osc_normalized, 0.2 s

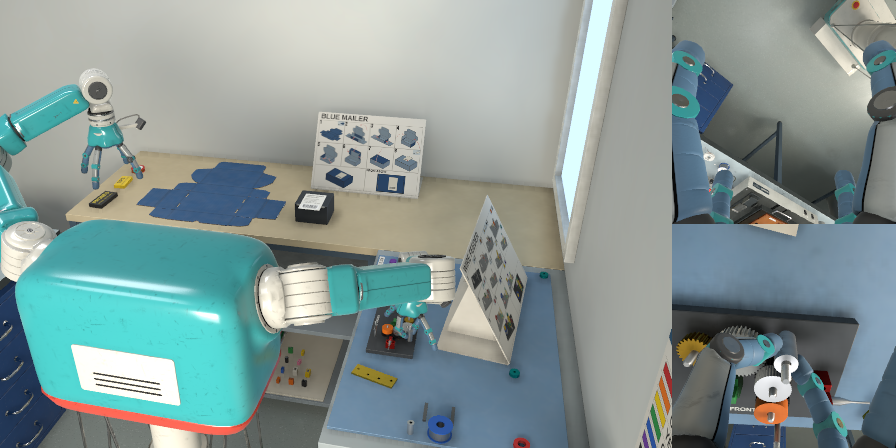R 508 -427 49, 0 0 -100, -77 64 0, 10, tips 0 -11 123, 93 0 110, 0 12 122, -89 0 114. L 416 308 486, 0 0 -100, 0 -100 0, 126, tips 0 73 123, 73 0 123, 0 -73 123, -73 0 123. Base. Camera -902 -548 1175, 85 19 -49, 22 -98 0

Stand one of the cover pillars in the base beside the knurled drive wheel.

[0.006, -0.001, -0.016, 0.000, 0.000, 0.000, 1.00, 0.000, 0.000, 0.000, 0.000, 0.000, 0.000, 0.000, 0.000, 0.000, 0.000, 0.000, 0.000, 0.000, 0.000, 0.000, 0.000, 0.000, 0.000, -1.00, 0.000, 0.000, 0.000, 0.000, 0.000, 0.000, 0.000, 0.000, 0.000, 0.000, 0.000, 0.000, 0.000, 0.000, 0.000]
